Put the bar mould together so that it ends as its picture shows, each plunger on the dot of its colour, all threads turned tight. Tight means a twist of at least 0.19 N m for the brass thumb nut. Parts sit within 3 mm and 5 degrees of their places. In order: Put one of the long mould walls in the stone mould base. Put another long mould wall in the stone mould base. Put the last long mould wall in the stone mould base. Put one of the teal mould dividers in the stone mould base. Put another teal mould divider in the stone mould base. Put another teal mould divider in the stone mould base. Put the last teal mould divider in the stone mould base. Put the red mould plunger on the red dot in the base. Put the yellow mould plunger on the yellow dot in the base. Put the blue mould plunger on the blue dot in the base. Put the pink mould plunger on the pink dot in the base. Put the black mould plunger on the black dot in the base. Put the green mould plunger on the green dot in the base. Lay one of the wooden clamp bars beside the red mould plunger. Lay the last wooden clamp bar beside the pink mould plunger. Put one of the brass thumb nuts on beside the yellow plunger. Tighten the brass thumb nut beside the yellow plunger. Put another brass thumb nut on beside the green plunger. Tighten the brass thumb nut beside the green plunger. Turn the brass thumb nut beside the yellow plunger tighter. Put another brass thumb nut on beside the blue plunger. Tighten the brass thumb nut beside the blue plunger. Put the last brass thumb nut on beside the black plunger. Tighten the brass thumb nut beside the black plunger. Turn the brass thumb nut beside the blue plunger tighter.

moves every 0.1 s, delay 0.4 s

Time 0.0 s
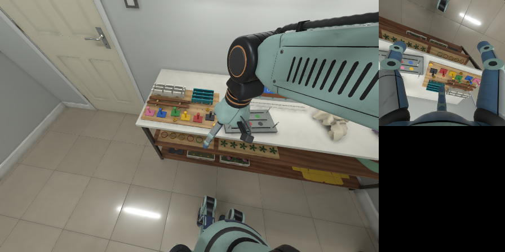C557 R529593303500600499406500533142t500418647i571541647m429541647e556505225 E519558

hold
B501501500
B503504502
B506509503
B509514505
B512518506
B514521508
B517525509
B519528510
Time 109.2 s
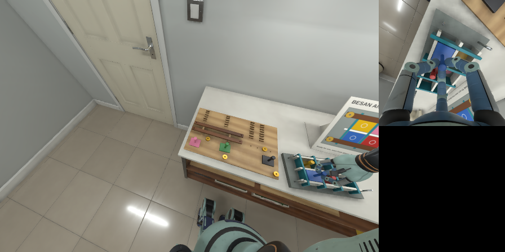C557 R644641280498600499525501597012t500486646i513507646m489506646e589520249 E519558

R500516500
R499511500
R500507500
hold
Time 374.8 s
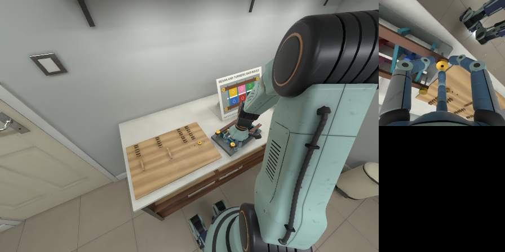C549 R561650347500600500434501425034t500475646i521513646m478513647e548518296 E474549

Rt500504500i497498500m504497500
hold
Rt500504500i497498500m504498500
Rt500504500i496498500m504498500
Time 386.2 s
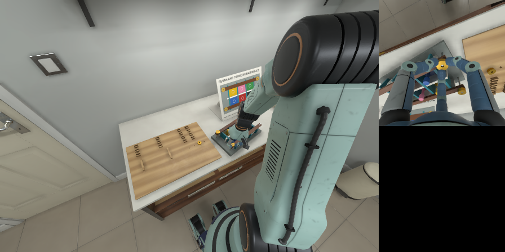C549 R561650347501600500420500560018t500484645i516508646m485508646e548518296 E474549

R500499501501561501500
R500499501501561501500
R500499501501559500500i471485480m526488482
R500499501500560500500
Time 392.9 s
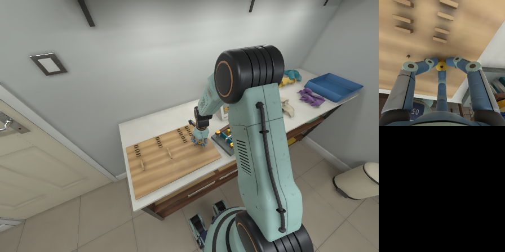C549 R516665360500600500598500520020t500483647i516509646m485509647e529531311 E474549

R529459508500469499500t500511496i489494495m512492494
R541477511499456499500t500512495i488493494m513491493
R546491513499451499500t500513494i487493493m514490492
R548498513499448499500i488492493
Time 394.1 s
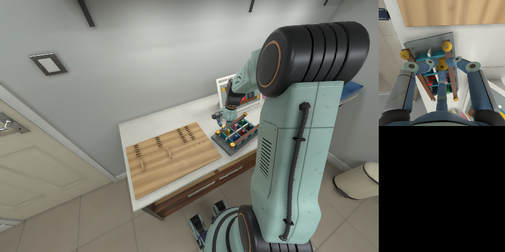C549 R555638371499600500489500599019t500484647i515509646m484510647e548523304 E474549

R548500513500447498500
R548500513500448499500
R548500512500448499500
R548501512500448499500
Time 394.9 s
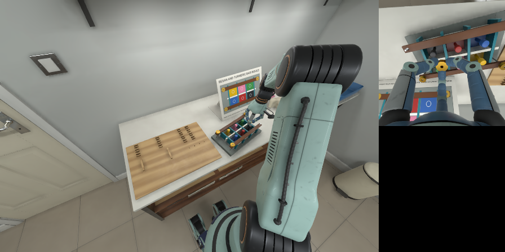C549 R596638383499600500400499491019t500484647i515509646m484510647e566534315 E474549

R510516503501488500500
R502513501
Rt500509496i492496496m509492495
hold
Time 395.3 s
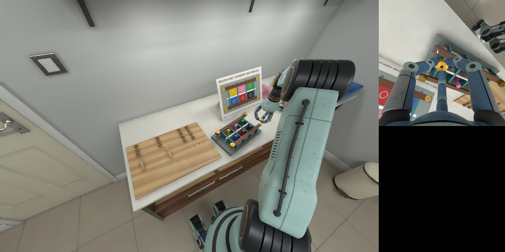C549 R613641388500600499426499433019t500484647i515509646m484510647e575543320 E474549

Rm510492495
R500500500
hold
hold
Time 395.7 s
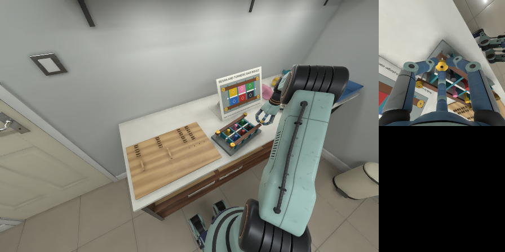C549 R614646388499600500430500429019t500483647i515510646m484509647e576544321 E474549

R500502500
R500504500
R500504500
R500503500
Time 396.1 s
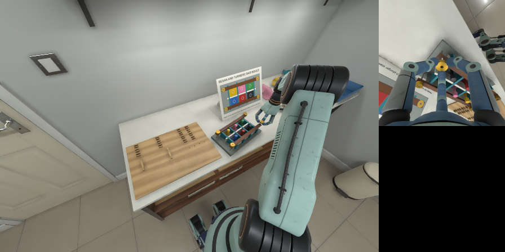C549 R614646388500600500430500429020t500484647i515510646m484509647e576544321 E474549

R500503500
R499503500
R499503500
R500502500
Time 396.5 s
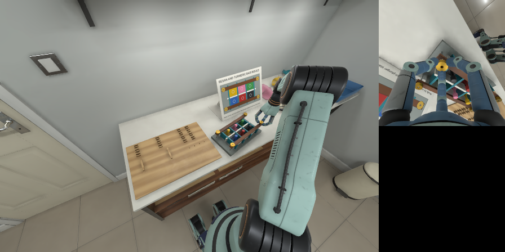C549 R614647388500600500430500429020t500484647i515510646m484509647e576545321 E474549

hold
hold
R500500500
hold
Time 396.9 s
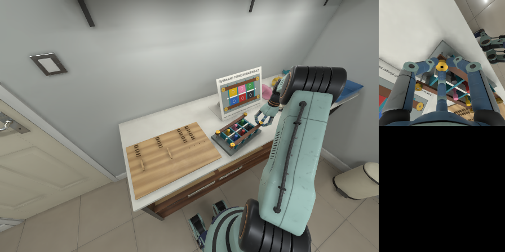C549 R614648388500600500430500429020t500484647i515510646m484509647e576545322 E474549

hold
R500503500t499513494i487491493m517489491
R499505500500504499500t499517491i482488489m522486486
R499504500500524500500t499518491
R500502500500547500500t499518491
R500500500500557500500t499520489i478488486m523484484
R500500500501559500500t499522488i476487484m525483482
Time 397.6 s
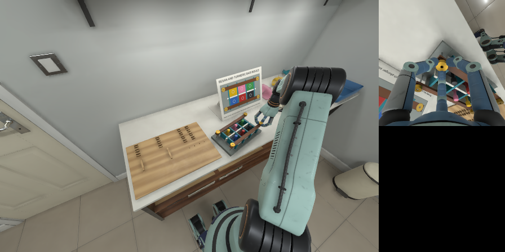C549 R614650388500600500428500430019t500484647i515509646m484509647e576546322 E474549

R500501500501560500500t499524486i473486481m528481479
R500500500500559501500t499524486
R500500500500559501500i473486482
R500500500501560500500t499523487i473487482
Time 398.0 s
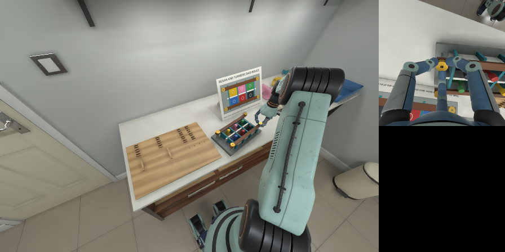C549 R614650388500600500400500501018t500484647i515508646m485510646e576546322 E474549

R500500500501560500500
R500500501500560501500
R501500501500560501500
R501500500501561500500
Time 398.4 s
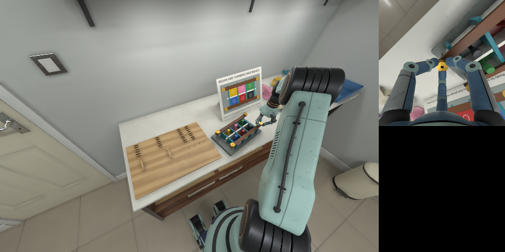C549 R614650388500600500438500578018t500485646i515508645m485510646e576545322 E474549

R501500500501560500500
R501500500501560500500
R501500500501559501500i472488482m527480479
R501500500501559501500
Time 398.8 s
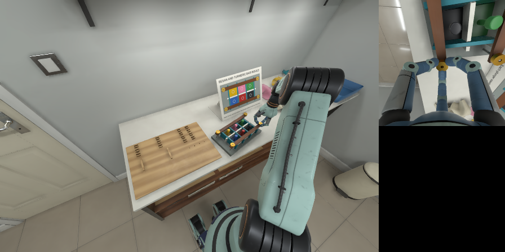C549 R614650388500600500522500598018t500484646i515508645m485510646e576546322 E474549

R502500500500560500500
R501500499500559500500
R501500499501560500500
R501500499501560500500
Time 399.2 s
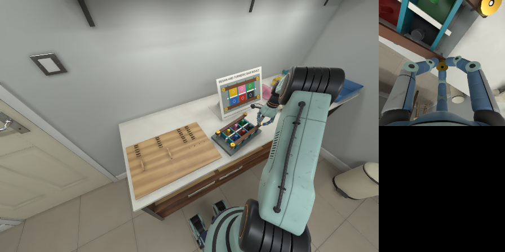C549 R614650388500600500590500543018t500484647i515508645m485509646e576546322 E474549

R501500498500559500500
R501500498500561500500
R501500498501560500500
R500500498501560500500
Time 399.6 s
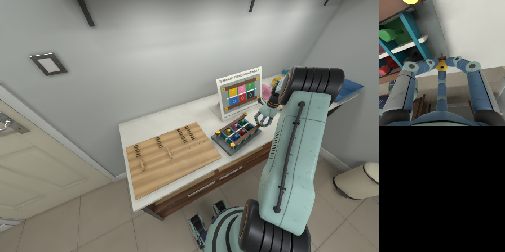C549 R614650388500600500591500458018t500484647i515508645m485509646e576546322 E474549

R500500498500560500500
R500500499500556501500i473489482
R499500499500534500500
R499500499500513500500
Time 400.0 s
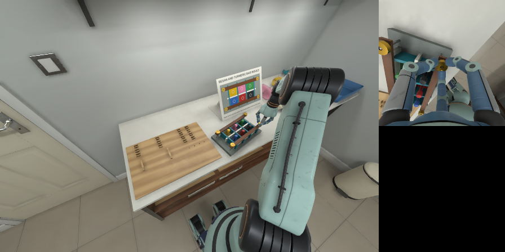C549 R614650388500600500524500403018t500484647i515508645m485509646e576546322 E474549

hold
hold
R499499499500498500500t500512494i486494493m515490491
R499498499500497500500t500499500i499500500m501500500
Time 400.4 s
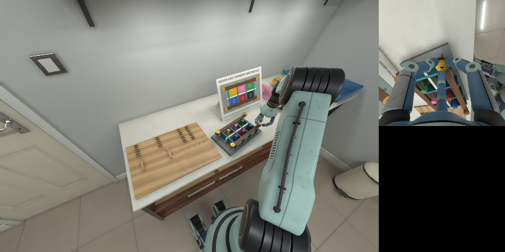C549 R614650388500600500470500405018t500484647i514509645m484508646e576546322 E474549

R499498500499496500500t500498500i502501500m499501500
R499498500499492500500t500497500i503502500m497502500
R500499500500473500500t500493499i506503499m495504499
R500500500500453499500t500493499i507503500
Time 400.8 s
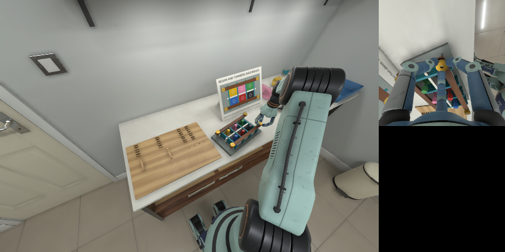C549 R614650388500600501472500404020t500483647i515509646m483509647e576545322 E474549

R500500500500443499500t500496500i504501501m497502500
R500500500499442500500i501500501m499501500
R500500500499441500500
R500500500500441500500
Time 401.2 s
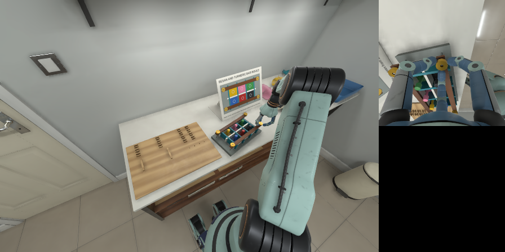C549 R614650388500600500511500401032t500476646i520512645m479512646e576546322 E474549

R500500500500442500500
R500500500500441500500
R500500500499441500500
R500500500499441499500
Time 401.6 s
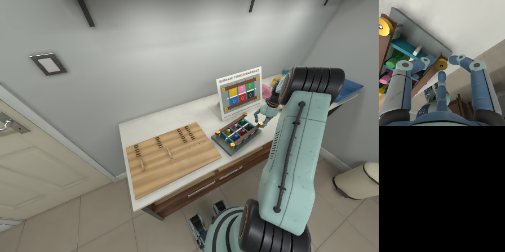C549 R614650388500600500584500445035t500475647i522512646m478513646e576545322 E474549

R500500500500440500500
R500500500500440500500
R501500500499442500500
R500500500499442499500
